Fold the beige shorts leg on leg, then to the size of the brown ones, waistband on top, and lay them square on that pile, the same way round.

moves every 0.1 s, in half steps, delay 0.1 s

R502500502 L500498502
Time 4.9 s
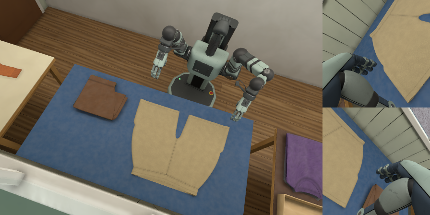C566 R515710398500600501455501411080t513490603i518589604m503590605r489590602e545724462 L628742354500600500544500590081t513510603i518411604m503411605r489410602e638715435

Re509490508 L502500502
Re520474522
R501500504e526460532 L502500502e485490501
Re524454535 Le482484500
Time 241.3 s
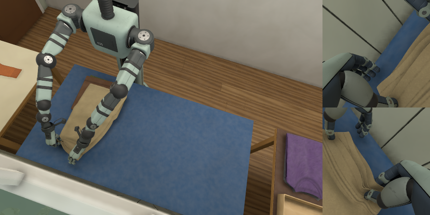C566 R371785317515599505493506400000t512532604i518543606m503543606r489539602e369703403 L399786296483598487552520583054t513495605i518428605m503428605r490428602e464708365

L501500494498500502500
Ri496473484
L502500500
hold
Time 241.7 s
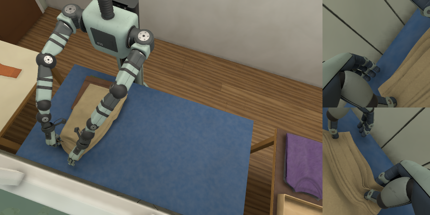C566 R371785317515599505493506400000t512532604i518543606m503543606r489539602e369703403 L398786295482597486552521583052t513493604i518428605m503428605r490428602e463709366

L504500503498500500500
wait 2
R501496504 L502498500
Re500506500 Le500506500
Re496506499 Le505504495
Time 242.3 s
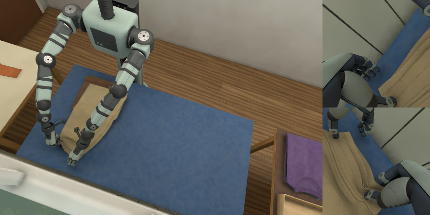C566 R371785317515599505493506400000t512532604i518543606m503543606r489539602e369703403 L398786294482597486552521583052t513493604i518428605m503428605r490428602e463709366

Re496508499 L504498503t499497501e508504491
Re494508499 Le510506492
R502496502e494510501 Le510508492
Re494512501 Lt499498500e508510491
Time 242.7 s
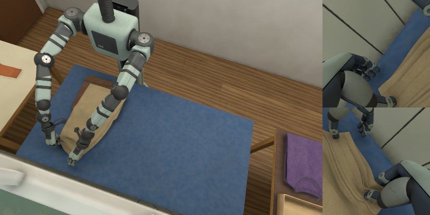C566 R371785317515599505493506400000t512532604i518543606m503543606r489539602e367703403 L398786294482597486552522583051t512492605i518428605m503428605r490428602e465709364

Re494514501 Lt499499500e507510493
Re496516501 Le507512495
Re498514502 Le507514497
Re500514502 Le505514497
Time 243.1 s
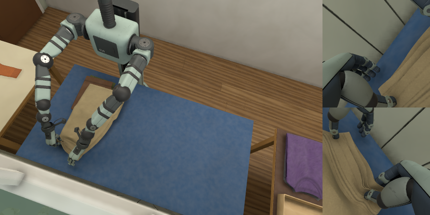C566 R371785317515599505493506400000t512532604i518543606m503543606r489539602e364705404 L398786294482597486552522583051t513492605i518428605m503428605r490428602e467710362

R501500504e498514502 Lt499500499e505514497
Re502514500 L502500502e500512498
L502500502e498514498
R500500502 Le498512500
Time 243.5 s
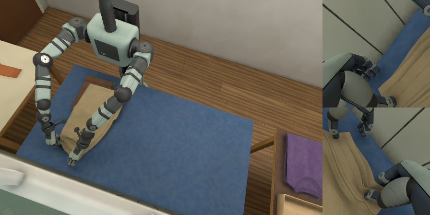C566 R371785317515599505493506400000t512532604i518543606m503543606r489539602e363707405 L398786294482597486552522583052t513492604i518428605m503428605r490428602e469711362

Lt499500500
hold
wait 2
L502502502500500500500t500498500i500503500m500502500r500502500
L502504500504500499500t500494500m500501500r500506500
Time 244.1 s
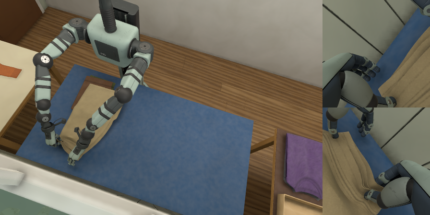C566 R371785317515599505493506400000t512532604i518543606m503543606r489539602e363707405 L398786295482597486552522583052t512492604i518428605m503428605r490428602e469712361

L502508500511500496500t500498500i500501500r500503500
L500508500515500495500t500497500i500501500r500502500
L500508502515500495500t500488500i500506500m500503500r500503500
L500510502515500495500t499499500i500501500m500502500r500499500
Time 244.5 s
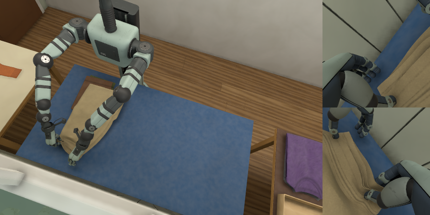C566 R371785317515599505493506400000t512532604i518543606m503543606r489539602e363707405 L399787294485599493552515584049t513491604i518431605m503429605r490432602e467713362

L500508502515500495500
L500508502515500495500t499502500
L502508502511500496500
hold
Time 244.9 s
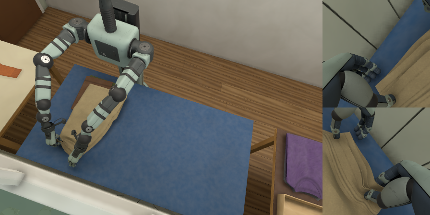C566 R371785317515599505493506400000t512532604i518543606m503543606r489539602e363707405 L398788294488599504552503585046t513490604i518432605m503431605r490431602e460718366

L503504507502502500500
Lt498501500
L503504507500500500500t498501501
hold
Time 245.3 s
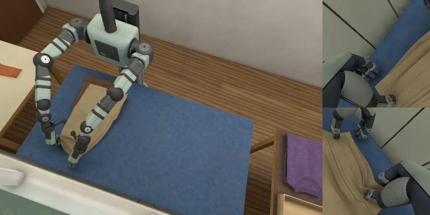C566 R371785317515599505493506400000t512532604i518543606m503543606r489539602e363707405 L398788294489599507553500585046t513490604i518432605m503431605r490431602e457720367

hold
hold
L503506507
L503508507
L504510509t498501499
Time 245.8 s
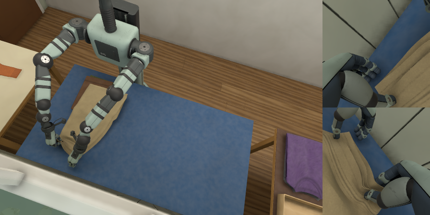C566 R371785317515599505493506400000t512532604i518543606m503543606r489539602e363707405 L398788294489599507553500585046t513490605i518432605m503431605r490431602e457720367

hold
L505510507
hold
L503510507
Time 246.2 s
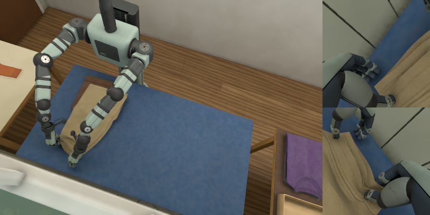C566 R371785317515599505493506400000t512532604i518543606m503543606r489539602e363707405 L398788294489599507552500585046t513490604i518432605m503431605r490431602e458720367

hold
hold
Lt499497500i500503500m500503500r500503500
Lt500495500i500505500m500505500r500505500
Li500505500
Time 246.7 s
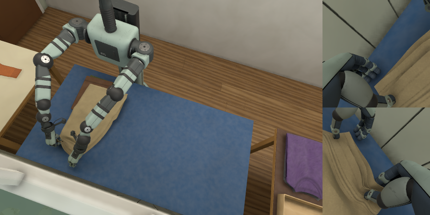C566 R371785317515599505493506400000t512532604i518543606m503543606r489539602e363707405 L398788294489599507552500585044t513489604i518433605m503432605r490432602e457720367

Li500505500m500505500r500505500
Li500505500m500505500r500505500
Lt499496500i500505500m500505500r500505500
Lt499495500i500505500m500505500r500505500
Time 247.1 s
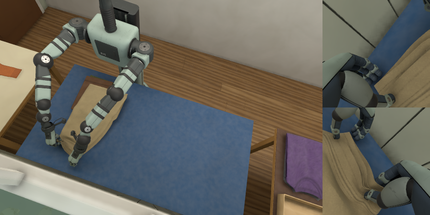C566 R371785317515599505493506400000t512532604i518543606m503543606r489539602e363707405 L398788295489599507552500585037t513488604i518440605m503439605r490438602e457720367

Li500505500m500505500r500505500
Li500505500m500505500r500505500
Lt499494500i500505500m500505500r500505500
Li500505500m500505500r500505500
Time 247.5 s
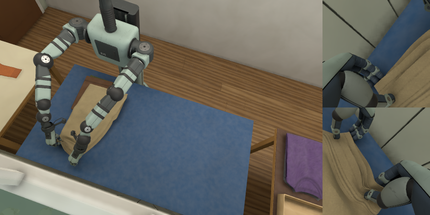C566 R371785317515599505493506400000t512532604i518543606m503543606r489539602e363707405 L398788295489599507552499585030t513488604i517446605m503445605r490444602e457720367

Lt499499500i500505500m500505500r500505500
Li500505500m500505500r500505500
Li500505500m500505500r500505500
L503508507i500506500m500505500r500505500
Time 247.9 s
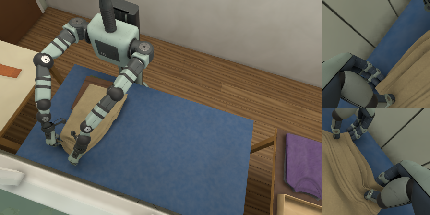C566 R371785317515599505493506400000t512532604i518543606m503543606r489539602e363707405 L398788294489599507552500585026t513488604i518451606m503450605r490450602e457720367

Li500506500m500506500r500505500
R502498502 Li500506499m500506499r500505500
Li500507498m500506499r500506500
Li500506498m500506499r500506500
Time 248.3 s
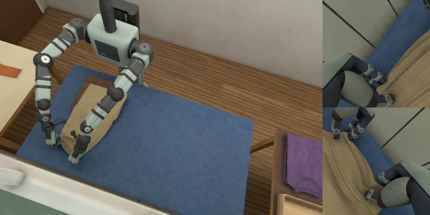C566 R371785317515599505493506400000t512532604i518543606m503543606r489539602e363707405 L398788295489599507553500585019t513488604i518457606m503456606r490456603e458720367

Lm500505500
L501510506t501482498i499506498m501503498
Lt502466491i498514493m501507495
L503508507t505454481i497522487m501511493
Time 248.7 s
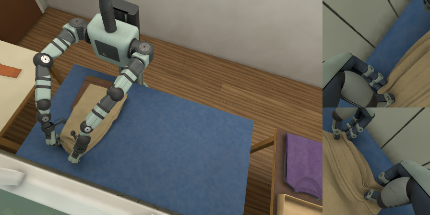C566 R371785317515599505493506400000t512532604i518543606m503543606r489539602e363707405 L398788295489599507552500585013t513486604i517461604m504461605r490461603e458720367

Lt504459481i497520487m501512494
Lt504462481
Lt504462480
L503508507t504461480
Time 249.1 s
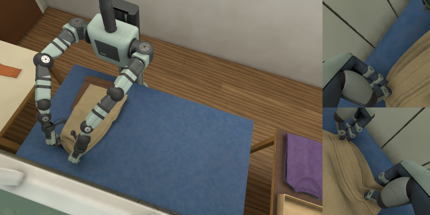C566 R371785317515599505493506400000t512532604i518543606m503543606r489539602e363707405 L398788295489599507553500585000t515477603i517463604m504464604r490462603e458720367

hold
Lt504461480
L503508507t504461479
hold
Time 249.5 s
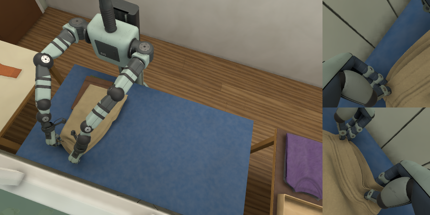C566 R371785317515599505493506400000t512532604i518543606m503543606r489539602e364707405 L399788295489599507553500585000t514476604i518463604m504464604r490462603e458719367

L502510509t504461479
hold
L502508509
hold
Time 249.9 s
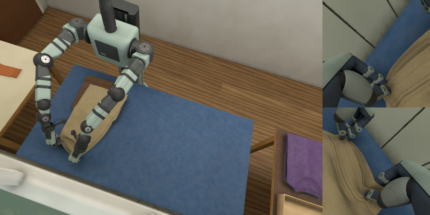C566 R371785317515599505493506400000t512532604i518543606m503543606r489539602e363707405 L399788295489599507553500585000t514475604i518463604m504464604r490462603e459718366

hold
L502510509
hold
L502508511
hold
